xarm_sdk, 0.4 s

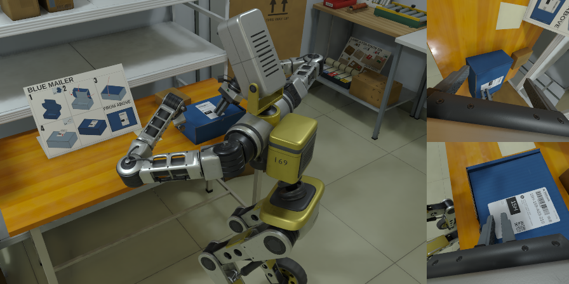R 365 -258 852, 36 47 -80, 86 -49 10, 14. L 425 -30 931, 40 -60 -69, 68 -31 66, 110. Base. Camera -417 1101 1792, 42 -70 -57, -86 -51 0
right.set_servo_cartesian([364.7, -258.4, 851.7, 172.7, -35.9, 64.5])
right.set_gripper_position(106)
left.set_servo_cartesian([424.6, -29.7, 931.2, 136.2, 16.6, 50.1])
left.set_gripper_position(850)
base.move(0.0, 0.0, 0.0)

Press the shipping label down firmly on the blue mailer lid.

right.set_servo_cartesian([364.7, -259.5, 848.2, 173.1, -35.4, 64.3])
left.set_servo_cartesian([425.3, -29.8, 930.3, 136.2, 16.6, 50.1])
base.move(0.1, 0.1, 0.0)
